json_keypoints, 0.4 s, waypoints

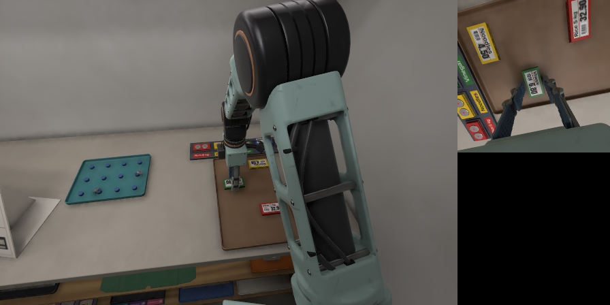R 477 175 31, 0 0 -100, -97 -26 0, 47. Base. Camera 1 143 639, 71 7 -70, 10 -99 0
{"arm": {"points": [477.2, 175.4, 151.5, 509.7, 183.8, 31.4, 444.6, 166.2, 31.5]}, "base": [0.0, 0.0, 0.000]}

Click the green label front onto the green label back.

{"arm": {"points": [477.1, 175.5, 148.2, 501.5, 181.7, 28.2, 452.9, 168.5, 28.3]}}
